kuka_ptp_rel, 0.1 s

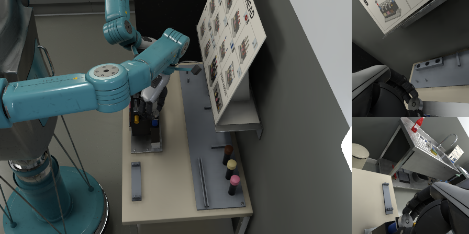R joints 99 0 -106 58 110 -114 -166, 468 -80 180, 0 1 -100, -72 -69 0, 21, tips 15 28 124, 24 64 126, 6 64 126. L joints 105 23 -109 114 62 -97 132, 469 124 180, 1 0 -100, -77 -64 -1, 22, tips 15 -28 124, 24 -65 125, 6 -65 125. Torso joints 325. Base. Camera 447 -846 1075, 7 64 -77, 100 -9 2

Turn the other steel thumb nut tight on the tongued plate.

R: PTP_REL {A1 0.23, A2 0.01, A3 -0.38, A4 -0.41, A5 1.08, A6 0.26, A7 1.00}
R: GRIP(4.3)
R: SET_thumb({thumb_x 0.5, thumb_y 3.1, thumb_z -1.6})
R: SET_index({index_x -0.3, index_y -1.3, index_z -0.6})
R: SET_middle({middle_x -0.3, middle_y -1.2, middle_z -0.8})
L: PTP_REL {A1 0.23, A2 0.44, A3 -0.13, A4 0.67, A5 -0.47, A6 0.54, A7 -0.84}
L: GRIP(4.4)
L: SET_thumb({thumb_x 0.0, thumb_y -1.0, thumb_z -0.1})
